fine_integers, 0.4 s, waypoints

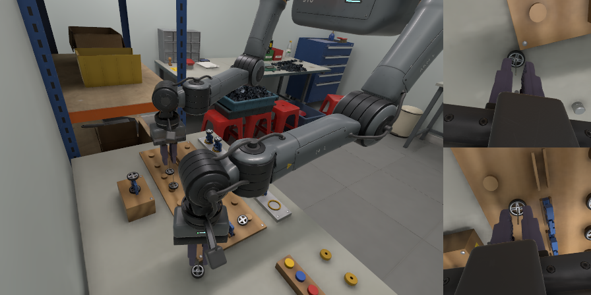R 494 -126 49, 0 0 -100, -100 9 0, 16. L 560 206 43, 0 0 -100, -90 43 0, 16. Base. Camera 702 441 481, -49 -69 -53, -84 53 9
49357,-12554,4926,21131,-23223,25,1583,56037,20645,4307,16725,-26583,-11,1600,0,0,0

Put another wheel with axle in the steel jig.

49353,-12592,4573,21140,-23222,49,1583,56078,20620,3758,16741,-26593,5,1600,2,7,0
